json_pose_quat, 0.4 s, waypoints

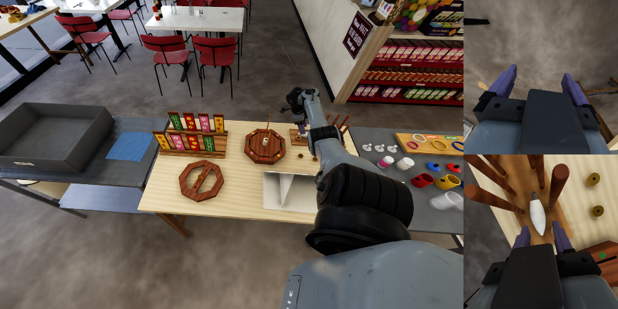R 102 -845 73, -47 -3 -88, -8 100 0, 48. L 273 168 50, 0 0 -100, 0 -100 0, 94. Base. Head -66 55. Camera 190 -66 781, 24 -52 -82, -91 -41 0
{"right": {"position": [0.102, -0.845, 0.073], "rotation": [0.241, 0.040, -0.970, 0.008], "gripper": 0.048}, "left": {"position": [0.273, 0.168, 0.050], "rotation": [0.000, 1.000, 0.000, 0.000], "gripper": 0.094}, "base": [0.000, 0.000, 0.000], "head": [-1.149, 0.958]}

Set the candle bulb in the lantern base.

{"right": {"position": [0.094, -0.850, 0.073], "rotation": [0.296, 0.051, -0.954, 0.016]}}
